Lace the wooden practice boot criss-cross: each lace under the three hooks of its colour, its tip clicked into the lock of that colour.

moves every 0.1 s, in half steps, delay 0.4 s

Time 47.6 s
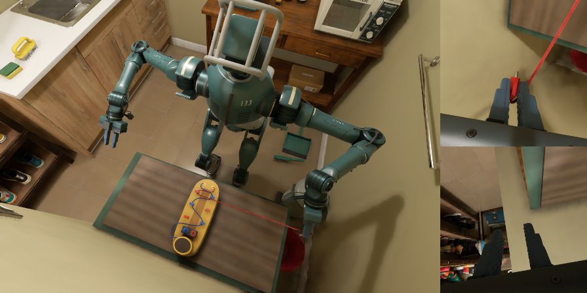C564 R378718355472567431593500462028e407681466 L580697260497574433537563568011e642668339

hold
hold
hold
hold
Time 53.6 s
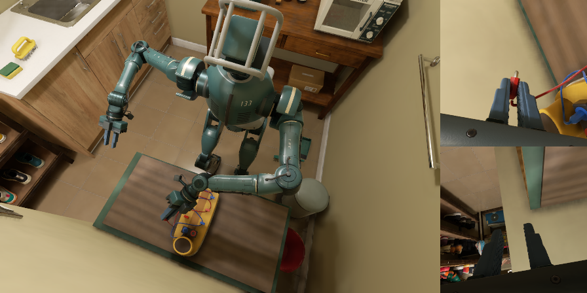C564 R378718355472567431593500462028e407681466 L453712274433551446559581504011e563666300

L625502463496494491500e606490526
L624504461493502488500e605492535
L622508460491510486500e604492544
L620508456488516485500e601494551
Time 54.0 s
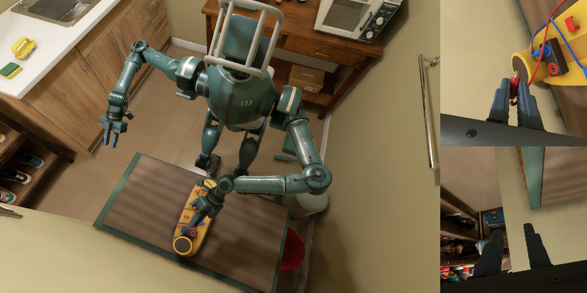C564 R378718355472567431593500462028e407681466 L481712267443555439562577512011e585662300

L613508455487522482500e588506552
L590510455481524477500e562512540
L556512457476528475500e532510522
L506516459469532469500e490508491
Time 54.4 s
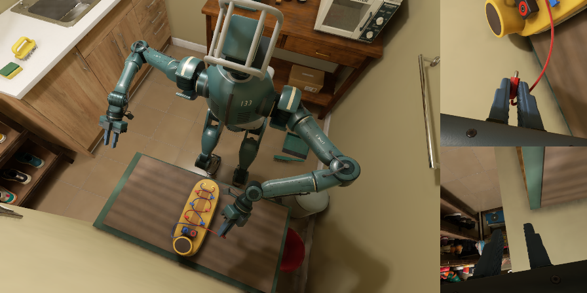C564 R378718355472567431593500462028e407681466 L508713259447556437568573507011e608661307

L464520462463536465500e461508470
L431518475461538466500e439508459
L410514489462540467500e435518458
L393506506462542474500
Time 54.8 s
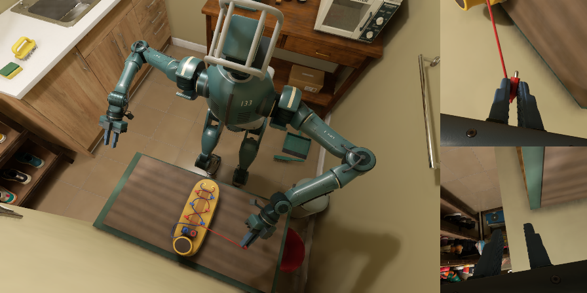C564 R378718355472567431593500462028e407681466 L527715250444556439578561485011e622662316

L386506522466542479500
L391506535473540485500e434514474
L405508543481534488500e445518480
L426514547488528492500e458522486
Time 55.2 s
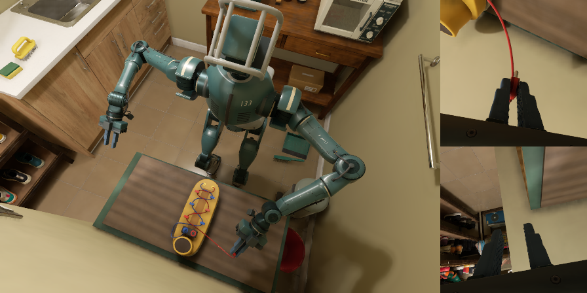C564 R378718355472567431593500462028e407681466 L515719244441554439580530449011e610664308

L439514549492522497500e473526491
L448520550495520498500
L455518545495518498500
L464514535497514499500
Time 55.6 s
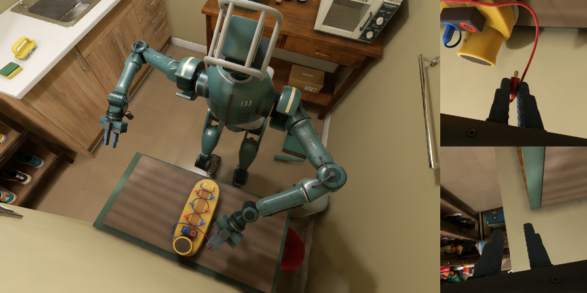C564 R378718355472567431593500462028e407681466 L492721251431550447564507423011e596668302

L477508524499508498500
L489504511500504500500
hold
L502500499500500500500
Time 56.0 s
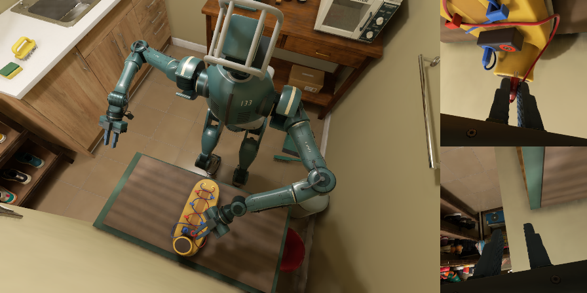C564 R378718355472567431593500462028e407681466 L480725261425550456551501414011e590672300

hold
hold
L500500500
L499504498e503516501
